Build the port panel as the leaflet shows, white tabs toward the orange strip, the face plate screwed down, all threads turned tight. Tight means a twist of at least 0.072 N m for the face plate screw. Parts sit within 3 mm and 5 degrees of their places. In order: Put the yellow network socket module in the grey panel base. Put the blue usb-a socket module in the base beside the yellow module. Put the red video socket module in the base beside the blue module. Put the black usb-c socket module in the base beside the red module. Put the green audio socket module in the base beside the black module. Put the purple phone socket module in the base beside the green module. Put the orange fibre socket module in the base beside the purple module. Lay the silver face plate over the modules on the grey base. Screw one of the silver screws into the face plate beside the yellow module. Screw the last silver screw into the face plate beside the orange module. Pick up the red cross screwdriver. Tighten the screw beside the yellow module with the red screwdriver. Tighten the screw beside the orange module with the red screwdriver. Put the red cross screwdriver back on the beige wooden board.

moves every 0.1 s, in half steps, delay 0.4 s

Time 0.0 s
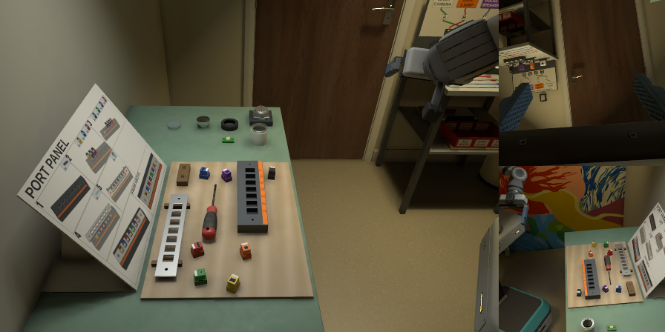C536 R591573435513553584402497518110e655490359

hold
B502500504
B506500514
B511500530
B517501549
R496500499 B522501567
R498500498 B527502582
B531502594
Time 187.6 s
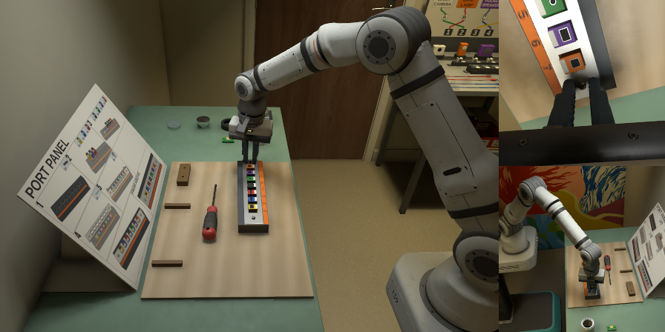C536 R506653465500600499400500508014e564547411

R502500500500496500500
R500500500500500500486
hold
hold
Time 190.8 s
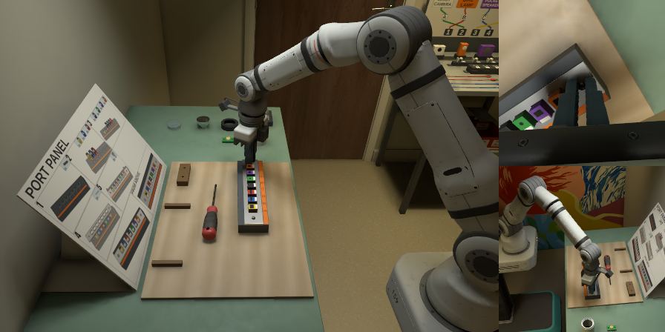C536 R506653465500600500554500584008e564547411

R500500502502612500500
R500500502500610500500
R500500502500610500500
R500500500502612498500
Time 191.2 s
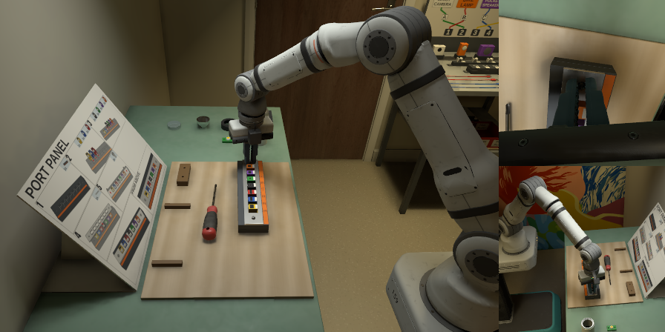C536 R506653465500600499598500519008e564547411

R502500500502612498500
R502500500500612500500
R502500500500610500500
R502500500500610500500
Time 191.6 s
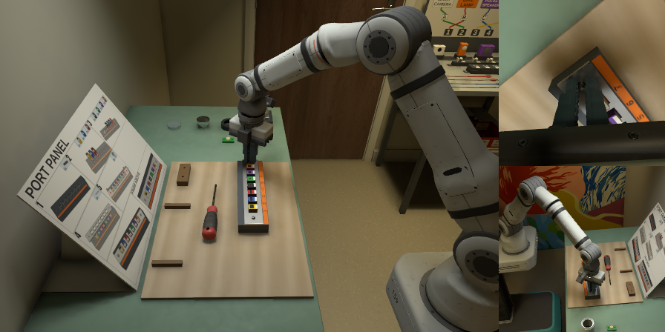C536 R506653465500600499581500442008e564547411

R502500500500612498500
R502500500500604498500
R502500500500566498500
R502500500502526500500
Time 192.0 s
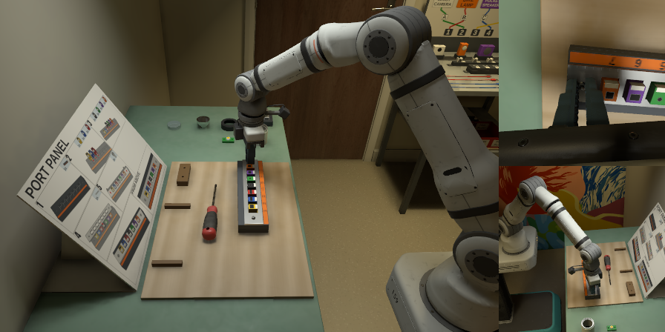C536 R506653465500600500514500401008e564547411

hold
hold
R502500500500498498510
R502500500500498498508
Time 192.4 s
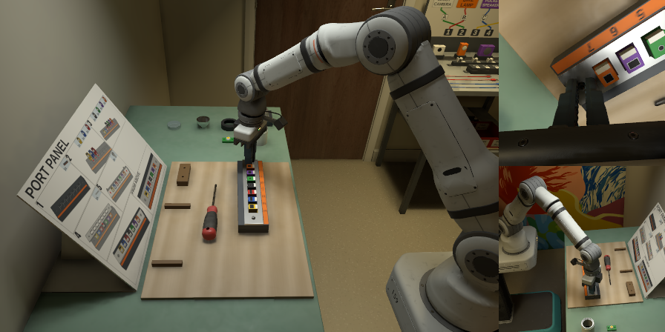C536 R506653465500600499455499410008e564547411

hold
hold
R498498500
R498490500
